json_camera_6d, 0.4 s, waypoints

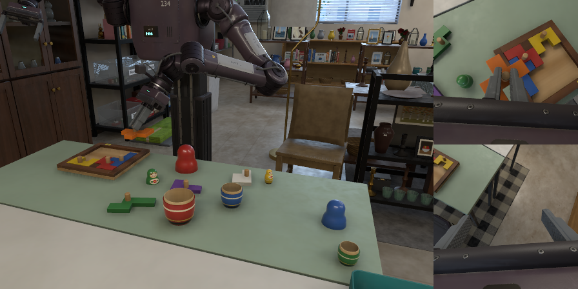R -745 -416 1234, -4 93 -37, -95 -14 -27, 110. L -245 -58 988, -52 85 -8, -58 -29 76, 12. Base. Camera 446, 0 -93 -36
{"right": {"position": [-0.745, -0.416, 1.234], "rotation": [0.301, -0.346, -0.889, -0.953, -0.144, -0.267], "gripper": 0.110}, "left": {"position": [-0.245, -0.058, 0.988], "rotation": [-0.623, -0.439, -0.648, -0.584, -0.290, 0.758], "gripper": 0.012}, "base": [0.000, 0.000, 0.000]}

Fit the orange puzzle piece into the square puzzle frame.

{"right": {"position": [-0.746, -0.416, 1.234], "rotation": [0.302, -0.347, -0.888, -0.953, -0.145, -0.267], "gripper": 0.110}, "left": {"position": [-0.346, -0.067, 1.045], "rotation": [-0.627, -0.444, -0.640, -0.572, -0.296, 0.765], "gripper": 0.000}, "base": [0.000, 0.000, 0.000]}
